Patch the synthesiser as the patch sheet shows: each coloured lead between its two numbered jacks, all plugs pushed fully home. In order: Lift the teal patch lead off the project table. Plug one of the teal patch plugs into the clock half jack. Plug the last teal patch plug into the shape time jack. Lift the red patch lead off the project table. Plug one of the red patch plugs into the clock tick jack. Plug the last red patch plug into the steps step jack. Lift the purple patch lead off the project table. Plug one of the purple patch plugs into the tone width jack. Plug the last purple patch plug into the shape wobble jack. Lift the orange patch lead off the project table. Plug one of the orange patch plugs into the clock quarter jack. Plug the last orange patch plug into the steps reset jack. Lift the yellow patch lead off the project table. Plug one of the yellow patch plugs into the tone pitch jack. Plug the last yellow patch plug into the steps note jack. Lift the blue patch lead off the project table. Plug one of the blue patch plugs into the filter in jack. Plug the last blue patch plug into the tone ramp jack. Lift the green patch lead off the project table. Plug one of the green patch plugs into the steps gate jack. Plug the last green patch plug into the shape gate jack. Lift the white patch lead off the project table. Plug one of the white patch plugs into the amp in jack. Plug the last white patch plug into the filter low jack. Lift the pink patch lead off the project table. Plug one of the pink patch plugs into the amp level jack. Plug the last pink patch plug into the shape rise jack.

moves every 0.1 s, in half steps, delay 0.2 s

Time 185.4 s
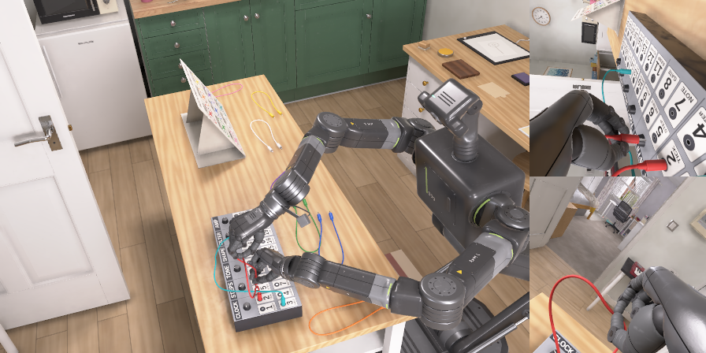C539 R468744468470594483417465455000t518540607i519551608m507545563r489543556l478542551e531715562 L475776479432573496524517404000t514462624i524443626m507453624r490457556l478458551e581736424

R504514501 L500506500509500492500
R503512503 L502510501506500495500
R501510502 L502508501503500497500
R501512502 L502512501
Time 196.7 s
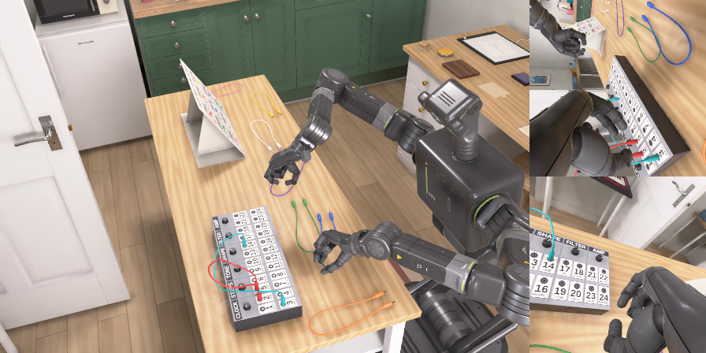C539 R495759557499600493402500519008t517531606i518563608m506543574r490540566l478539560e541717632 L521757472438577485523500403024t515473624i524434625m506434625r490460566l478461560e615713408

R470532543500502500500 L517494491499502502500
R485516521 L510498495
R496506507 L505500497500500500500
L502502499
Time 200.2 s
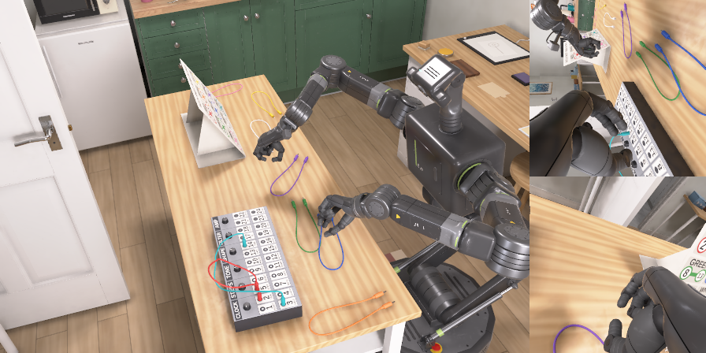C539 R485777607499600493403501524008t517531606i518563608m506543574r490540566l478539560e545728676 L525755503438577486522500402024t515473624i524434625m506434625r490460566l478461560e620715439

R502522501
hold
hold
R502520501
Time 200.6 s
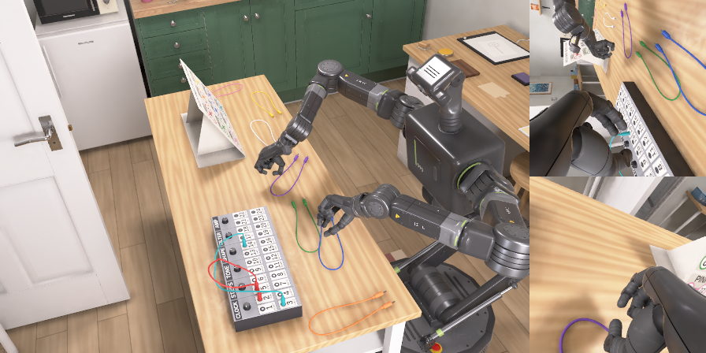C539 R485789607498600494403500524008t517531606i518563608m506543574r490540566l478539560e544731675 L525755503437577486522500402024t515473624i524434625m506434625r490460566l478461560e620715439

R502542501
R502558501
R501558502499500502500
R502548501
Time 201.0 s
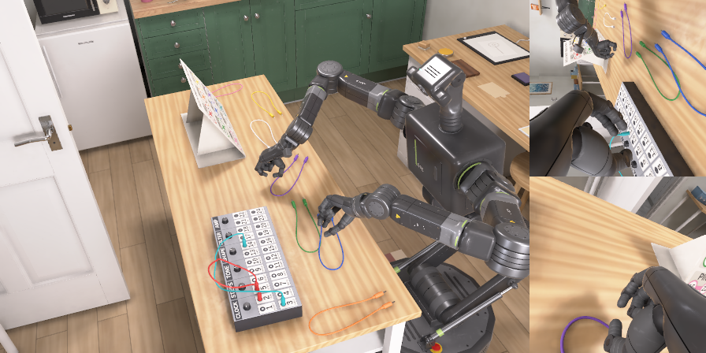C539 R485793607499600494403500524008t517531606i518563608m506543574r490540566l478539560e544733675 L525755503438577486522500402024t515473624i524434625m506434625r490460566l478461560e620715439

R502534501
R502520499
R502514501
hold
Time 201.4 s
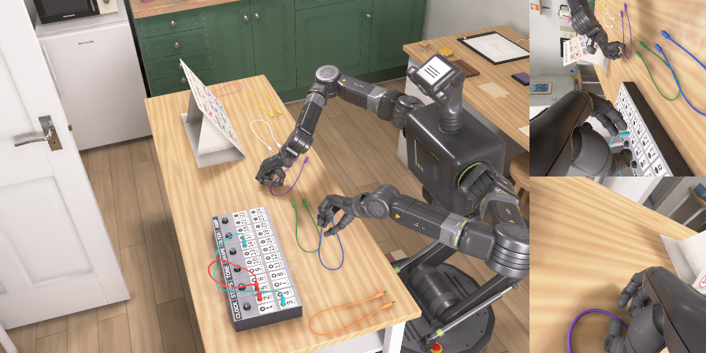C539 R485803607498600493403500524008t517531606i518563608m506543574r490540566l478539560e543737674 L525755503438577486522500402024t515473624i524434625m506434625r490460566l478461560e620715439

hold
hold
Rt500505500i500496500
R502504501
Ri500496500
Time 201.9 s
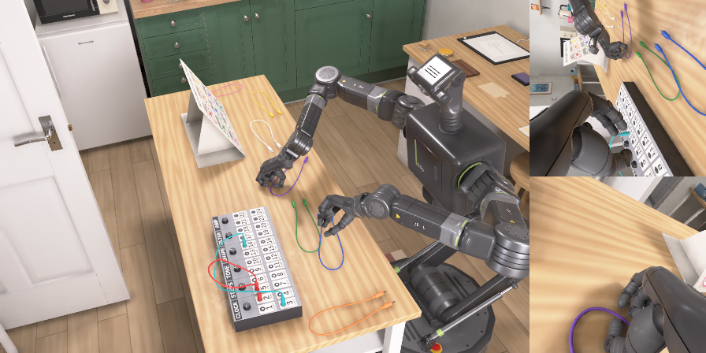C539 R485804607498600493403499524008t517531606i518563607m506543574r490540566l478539560e543737674 L525755503438577486522500402024t515473624i524434625m506434625r490460566l478461560e620715439

Ri500496501
R502506501i500496501
Ri500496501
R504506499t500502500i500495500
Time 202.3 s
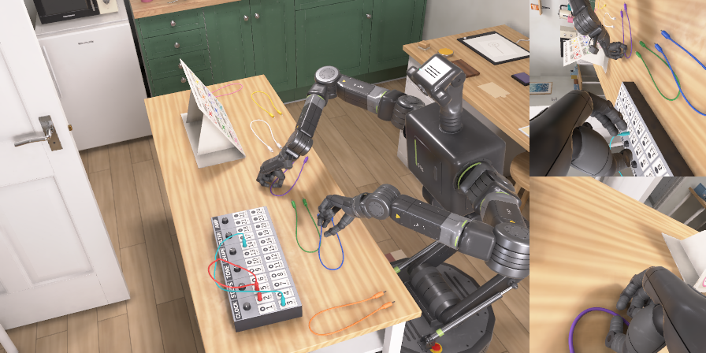C539 R485804607498600493403499524001t517536606i518559607m506543574r490540566l478539560e543737674 L525755503438577486522500402024t515473624i524434625m506434625r490460566l478461560e620715439

Rt500503500
Ri500496500
Rt500503500i500496500
Rt500503500
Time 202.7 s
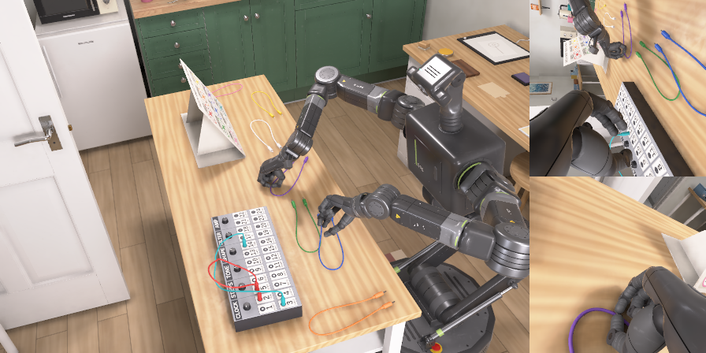C539 R485804607497600493403499524000t517538606i519554607m506543574r490540566l478539560e543737674 L525755503438577486522500402024t515473624i524434625m506434625r490460566l478461560e620715439

Rt500503500i500496500
Rt500504500
Rt501503498i501497498
R502506501t502512493i502489493m500500498r500500497l501500498
Rt503519487i504483487m500500497l501500497
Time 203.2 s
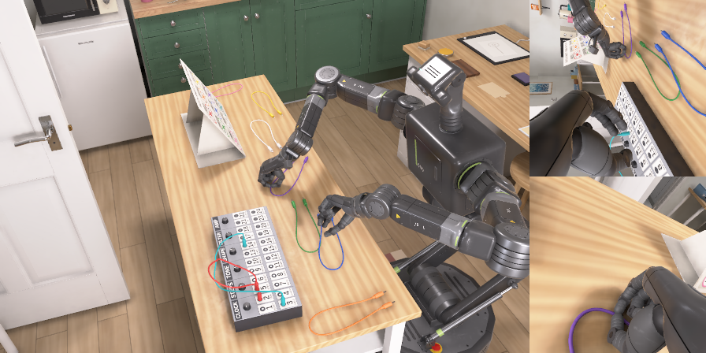C539 R485804607497600493403499524000t517539607i519553608m506543574r490540566l478539560e543737674 L525755503438577486522500402024t515473624i524434625m506434625r490460566l478461560e620715439

R502504499t503521485i504481485r500500497
Rm500500497r500500497l501500497
Ri504481486m500500497r500500497
Rm500500497r500500497l501500498
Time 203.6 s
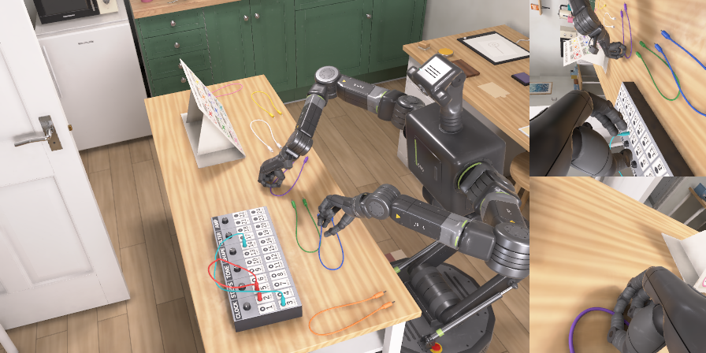C539 R485804607498600493403499524000t517539606i519552607m506543571r490540563l479539557e543737674 L525755503438577486522500402024t515473624i524434625m506434625r490460566l478461560e620715439

Rm500500497r500500497l500500498
Rm500500497l500500498
Rm500500497r500501497l500500498
R502498501m500500497l500501498
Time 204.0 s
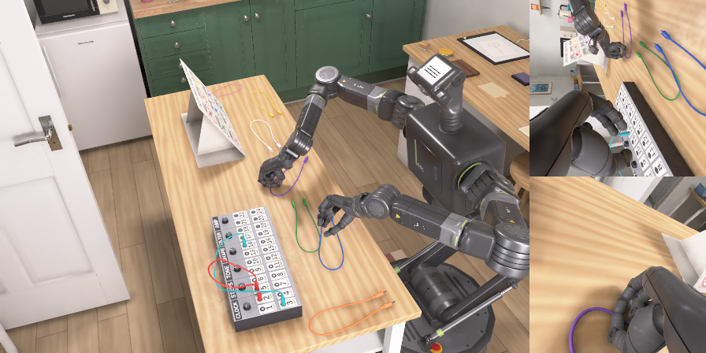C539 R485804607498600493403499524000t517539606i519552608m507544568r490540560l479539554e542737674 L525755503438577486522500402024t515473624i524434625m506434625r490460566l478461560e620715439

R502488501m500500497
R502460501t503522485m500501498r500501498
R502426499l500501499
R504426499i505481485m500501499r499501499
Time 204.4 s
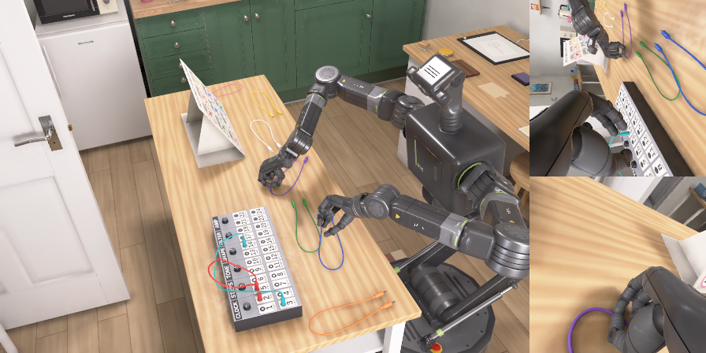C539 R485802607498600493403500524000t517539607i519552608m507544564r490541558l479540552e543737674 L525755503438577486522500402024t515473624i524434625m506434625r490460566l478461560e620715439

R502458501t504522484i505480484r499502499l500501499
hold
R500502500
hold
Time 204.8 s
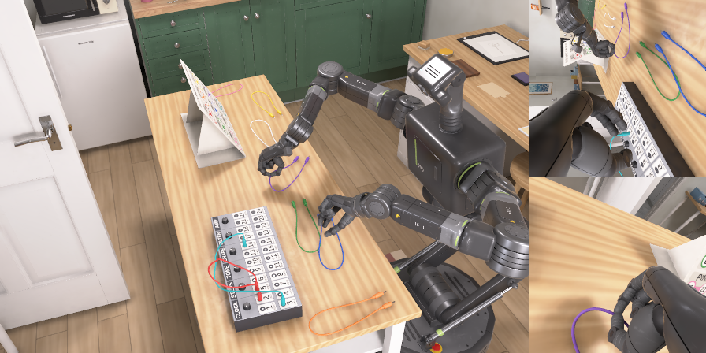C539 R485790607498600493403499524000t517540607i519552608m507545563r490542556l478541551e544733676 L525755503437577486522500402024t515473624i524434625m506434625r490460566l478461560e620715439

hold
R502478501
R502450501501500502500
R502424499503500505500e504468499
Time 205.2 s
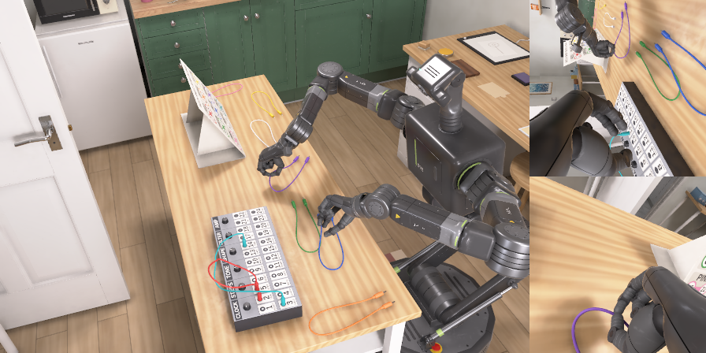C539 R485790607498600493403500524000t517540607i519552608m507545563r490543556l478541551e544733676 L525755503438577486522500402024t515473624i524434625m506434625r490460566l478461560e620715439

R503412497505500506500 L502502501
R503404497505500506500
R504404499505500506500
R502400501505500506500
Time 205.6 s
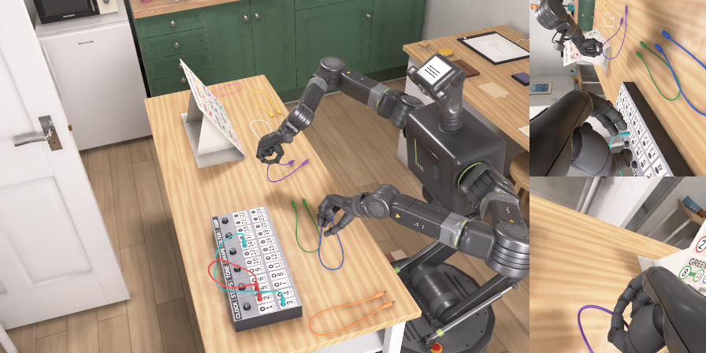C539 R485772607494600496403495524000t517540607i519552608m507545563r490543556l478541551e545727675 L525755503438577486522500402024t515473624i524434625m506434625r490460566l478461560e620715439

R502402499507500506500e501458488 L502502501
R502402499507500506500e503456488
R504402499505500506500e501460484 L502502501
R504404499505500506500e501458482
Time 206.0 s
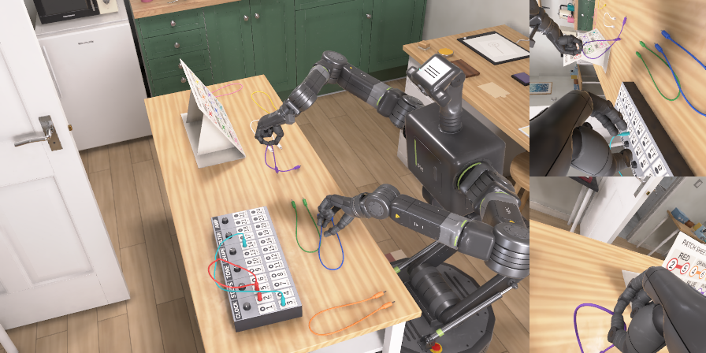C539 R485753607490600499403491524000t517540607i519552608m507545563r490543556l478541551e545722674 L525755503438577486522500402024t515473624i524434625m506434625r490460566l478461560e620715439

R502404499505500506500
R505404491504500507500 L502504501
R506412479505498506500
R509438455504486501500
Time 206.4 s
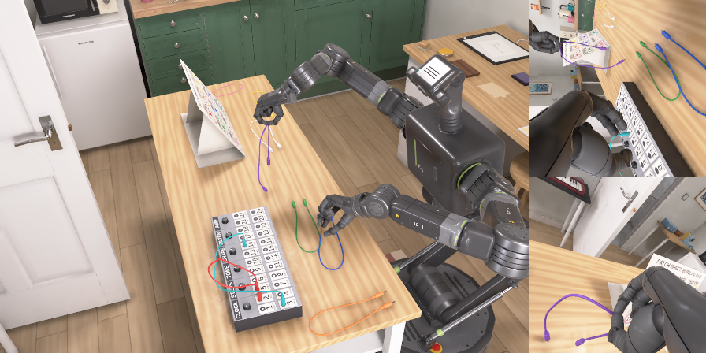C539 R485733607486599502404486524000t517540607i519552608m507545563r490543556l478541551e546713670 L525755503438577486522500402024t515473624i524434625m506434625r490460566l478461560e620715439

R510466430503472497500e487468459 L500502500
R513490414502464494500e484474456
R517500407500464492500
R520506406500468492500
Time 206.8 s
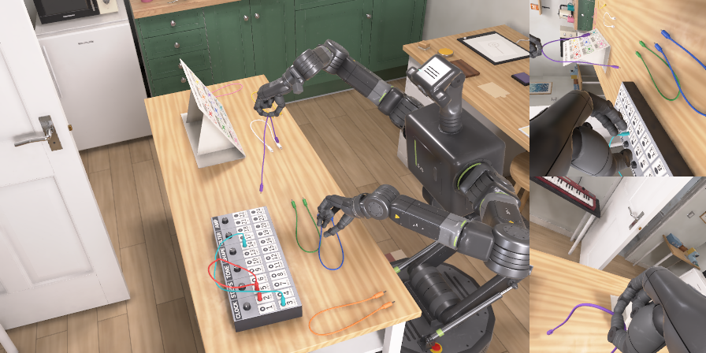C539 R487721596486599503402486510000t517540607i519552608m507545563r490543556l478541551e544706663 L524756503438577486522500402024t515473624i524434625m506434625r490460566l478461560e619715440

R521504406500470494500
R524504405500470494500 L501502502
R524502405500470494500e482486440
R523502407500472494500e485486439
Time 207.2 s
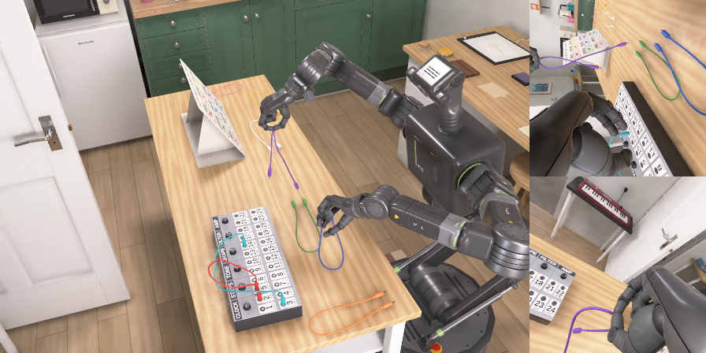C539 R491722576491600501401491487000t517540607i519552608m507545563r490543556l478541551e540703653 L524756503438577486522500402024t515473624i524434625m506434625r490460566l478461560e619715440

R523500407500474494500e486486435
R526498405500476494500
R525498407499478496500 L501504502
R522500404499480496500
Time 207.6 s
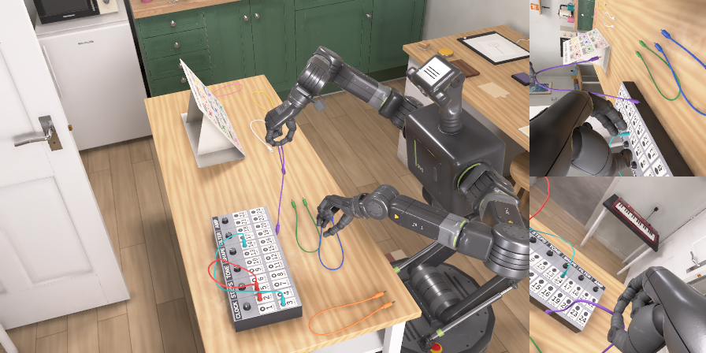C539 R497722553497600500406497466000t517540607i519552608m507545563r490543556l478541551e536700636 L524755504437577486522500402024t515473624i524434625m506434625r490460566l478461560e619715440

R520498406499484496500
R518496405499488498500e505486414
R516496411498490499500
R513496429498494499500
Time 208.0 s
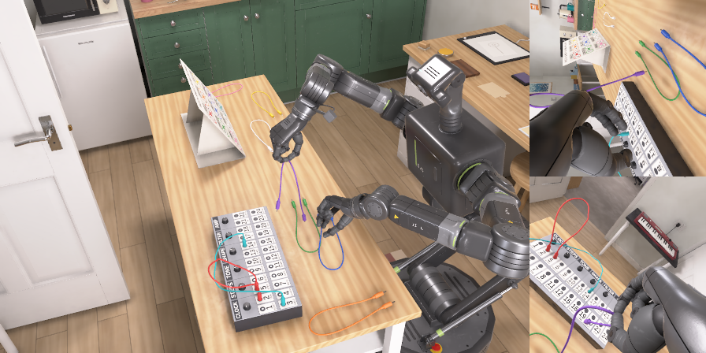C539 R501721536500600500410500455000t518540607i519552608m507545563r490543556l478541551e534699623 L524756504438577486522500402024t515473624i524434625m506434625r490460566l478461560e619715440

R508498450
R502498478 L501502504
R502500494
hold
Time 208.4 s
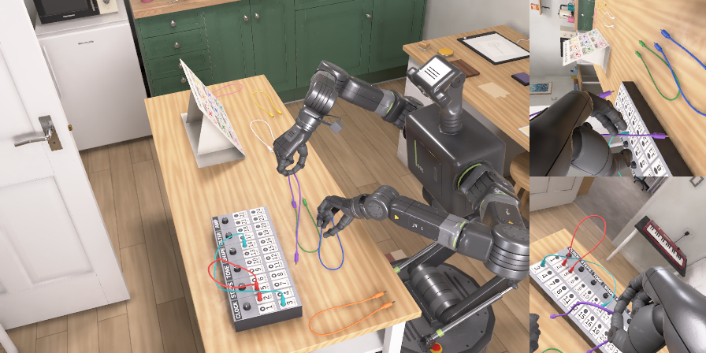C539 R503720521501600500412501452000t518540607i519552608m507545563r490543556l478541551e536698608 L524756503437577486522500402024t515473624i524434625m506434625r490460566l478461560e619715440

hold
hold
hold
R503502505
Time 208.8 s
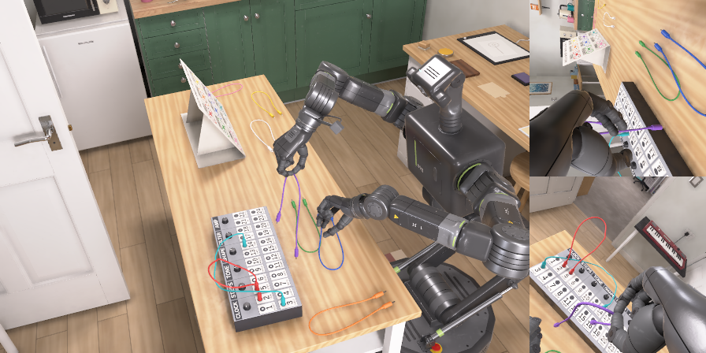C539 R503720521500600500412500452000t518540607i519552608m507545563r490543556l478541551e536698608 L524756504438577486522500402024t515473624i524434625m506434625r490460566l478461560e619715440

R502502507
L501500504
R501500504
hold
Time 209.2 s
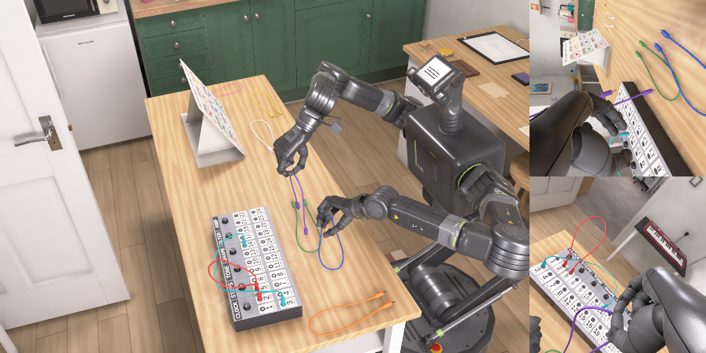C539 R503720521500600500412500452000t518540607i519552608m507545563r490543556l478541551e536698608 L524756504438577486522500402024t515473624i524434625m506434625r490460566l478461560e619715440

hold
hold
hold
hold
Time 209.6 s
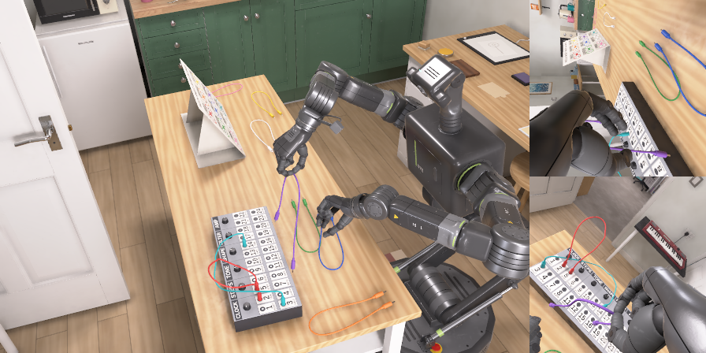C539 R503720522500600500412500452000t518540607i519552608m507545563r490543556l478541551e536698608 L524756504438577486522500402024t515473624i524434625m506434625r490460566l478461560e619715440

hold
hold
hold
hold
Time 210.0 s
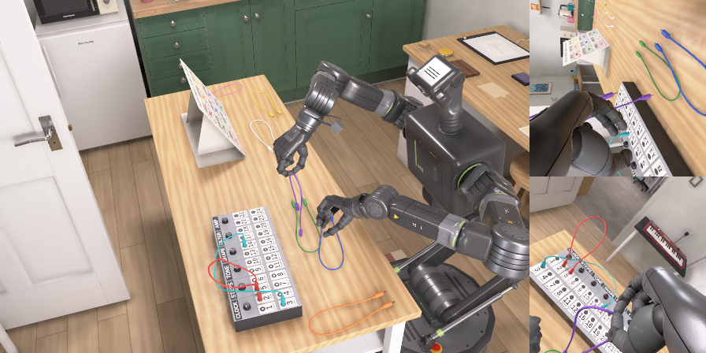C539 R503720522500600500412500452000t518540607i519552608m507545563r490543556l478541551e536698608 L524756504438577486522500402024t515473624i524434625m506434625r490460566l478461560e619715440

hold
hold
hold
hold
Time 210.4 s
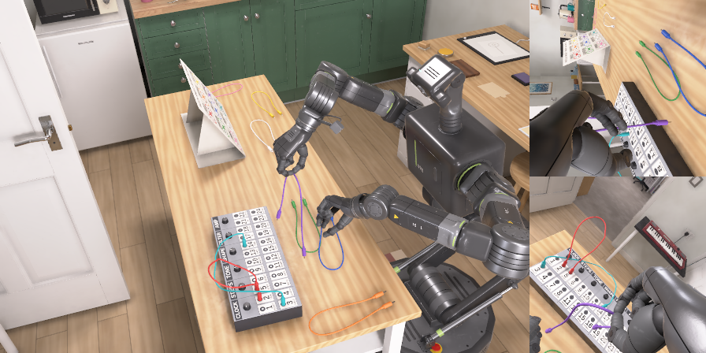C539 R503720522500600500412500452000t518540607i519552608m507545563r490543556l478541551e536698608 L524756504438577486522500402024t515473624i524434625m506434625r490460566l478461560e619715440

hold
hold
hold
R501520502500498500500 L503514511499500502500
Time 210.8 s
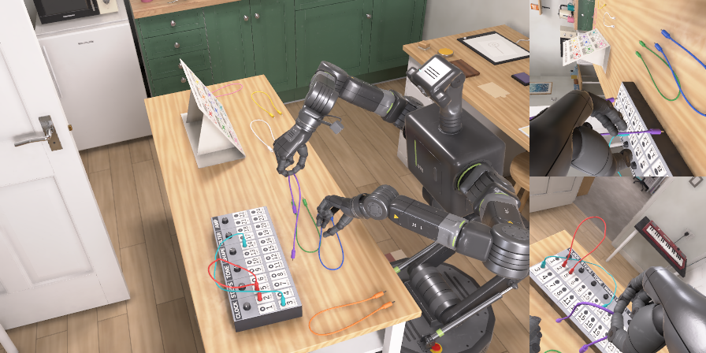C539 R503720522500600500412500452000t518540607i519552608m507545563r490543556l478541551e536698608 L524756504438577486522500402024t515473624i524434625m506434625r490460566l478461560e619715440

R501538502502498501500 L503530520498500506500
R499538504 L502546530498500508500
R499522504 L501554534498498508500
R499516502 L504556537497498510500
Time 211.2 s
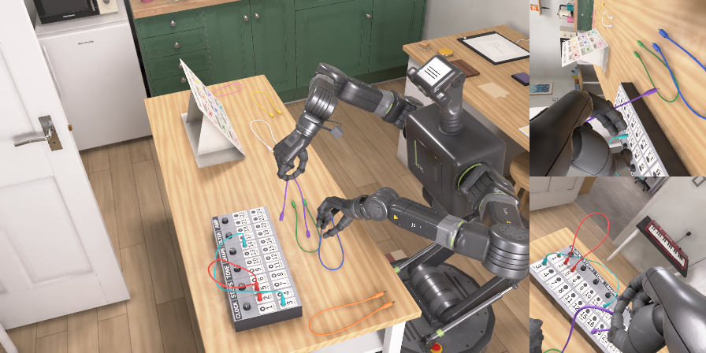C539 R503726522500600501413500452000t518540607i519552608m507545563r490543556l478541551e535700609 L524761507435575485522500402024t515473624i524434625m506434625r490460566l478461560e617715440

R501516502 L504556537499500510500
R499516502 L504558537499500510500
R499516502 L502556534497500510500
R499512502 L502542530498500508500
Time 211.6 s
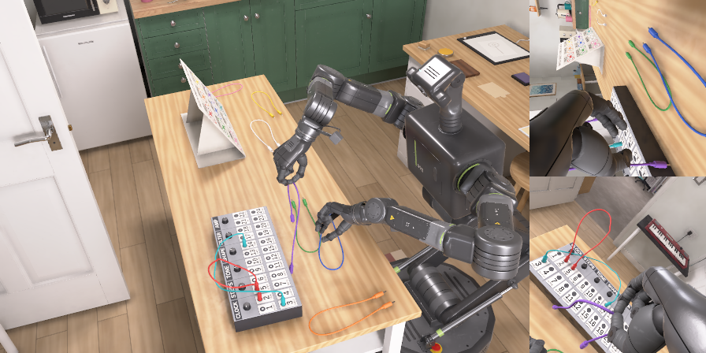C539 R503729522500600501413500452000t518540607i519552608m507545563r490543556l478541551e534702610 L524771513431571484523500403024t515473624i524434625m506434625r490460566l478461560e612717441

R499508504 L500530521498500506500
L502516513
L503506505499500502500
hold
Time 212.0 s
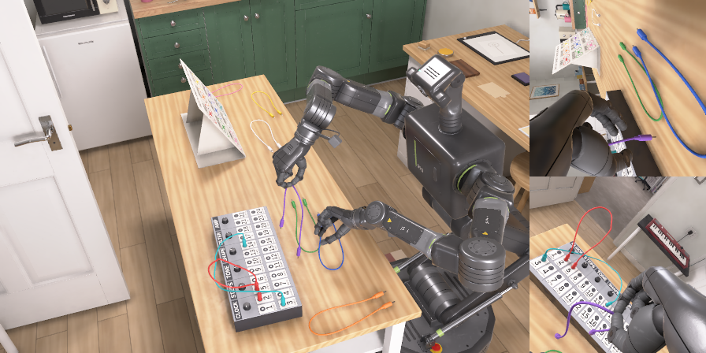C539 R502731522500600501412500452000t518540607i519552608m507545563r490543556l478541551e533703610 L524779518428567483523499403024t515473624i524434625m506434625r490460566l478461560e606727441

hold
hold
R501502502
hold
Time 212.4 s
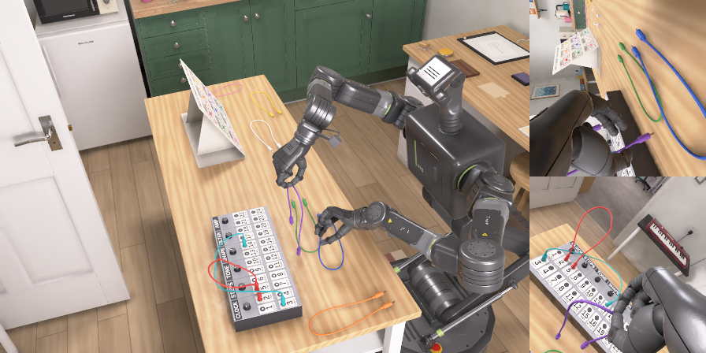C539 R502731521500600501412500452000t518540607i519552608m507545563r490543556l478541551e533703610 L524779518428567483523500403024t515473624i524434625m506434625r490460566l478461560e606728441

hold
hold
hold
hold
